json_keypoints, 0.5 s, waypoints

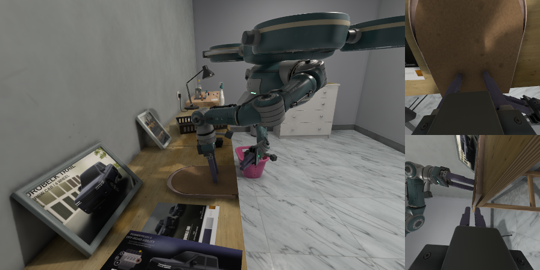R 220 107 19, 75 66 0, 0 0 -100, 10. L 354 162 30, -16 6 -98, -32 -95 0, 50. Camera 522 784 409, -19 -93 -32, -97 22 -5
{"right": {"points": [129.2, 28.5, 19.6, 219.7, 107.4, 34.7, 219.7, 107.4, 4.3]}, "left": {"points": [373.3, 154.9, 148.2, 342.6, 128.5, 29.9, 364.7, 195.0, 30.1]}}

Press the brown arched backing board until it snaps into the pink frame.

{"right": {"points": [129.1, 28.2, 19.7, 219.6, 107.1, 34.8, 219.6, 107.1, 4.3]}, "left": {"points": [385.6, 150.6, 147.2, 355.2, 124.4, 28.8, 377.3, 191.0, 29.1]}}
